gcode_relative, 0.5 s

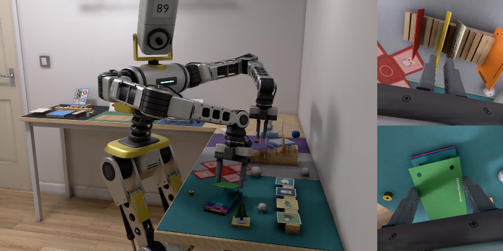R 473 -95 56, 6 -27 -96, 98 20 0, 69. L 387 274 121, -4 -2 -100, 89 45 -4, 14. Base. Camera 1053 -1014 512, -62 75 -24, 77 63 0

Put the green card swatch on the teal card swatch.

T1 G91 G1 X0.4 Y0.1 Z-6.9 A0.0 B0.0 C0.0 S59.1
T2 G91 G1 X-1.0 Y-0.5 Z-14.9
